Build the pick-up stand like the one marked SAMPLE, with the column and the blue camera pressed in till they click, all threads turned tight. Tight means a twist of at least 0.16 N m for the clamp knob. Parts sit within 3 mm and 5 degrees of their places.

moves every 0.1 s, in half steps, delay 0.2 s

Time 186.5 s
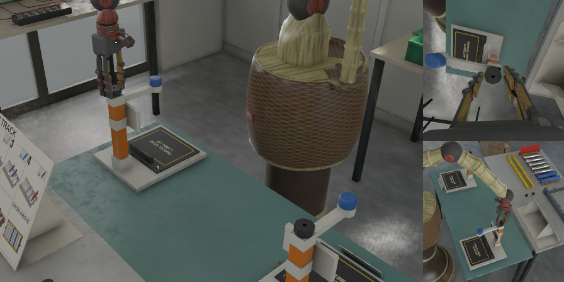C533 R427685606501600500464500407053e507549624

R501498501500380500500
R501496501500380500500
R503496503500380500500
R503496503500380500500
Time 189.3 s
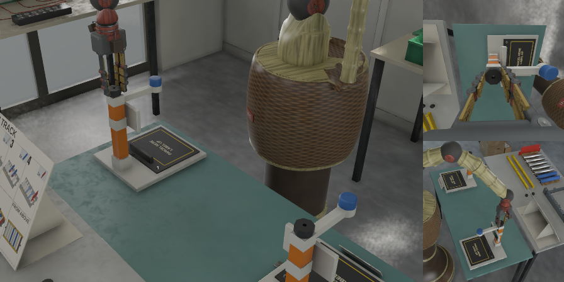C533 R427685606501600501584499554040e506549624

R500498500499620501500
R500498500499620501500
R500498500499620501500
R499498501499620501500
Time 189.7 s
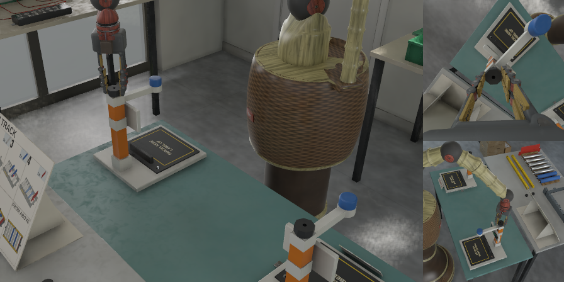C533 R427685606501600501597499475040e506549624

R499498501499620501500
R499498501499620501500
R499498501500620500500
R499498501500620500500
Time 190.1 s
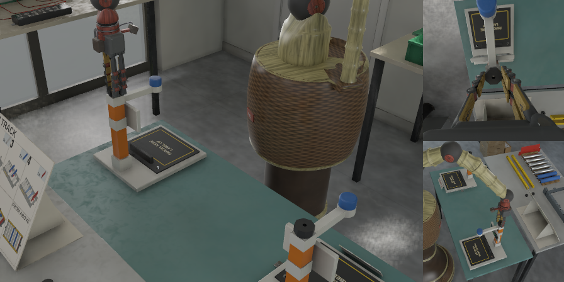C533 R428685606501600500547500412040e506549624

R497498503500620503500
R497498503500620503500
R497498503500620500500
R498498504500620500500
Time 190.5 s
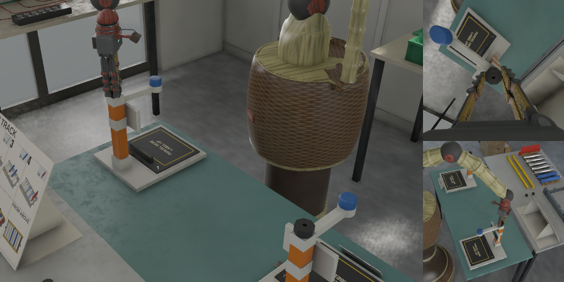C533 R428685606501600500467500406040e506549624

R498498504501620501500
R498498504500620500500
R498498504500620500500
R500498506500620500500
